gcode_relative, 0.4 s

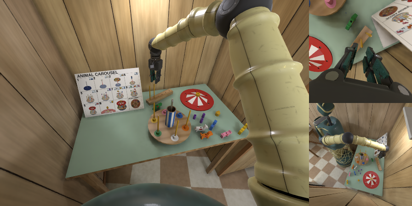R 895 33 196, -1 0 -100, 51 86 0, 26. Base. Head 3 43. Camera 134 4 674, 73 3 -68, 5 -100 0

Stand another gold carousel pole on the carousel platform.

G91 G1 X-0.9 Y0.7 Z-9.1 A0.0 B0.0 C0.0 S26.2
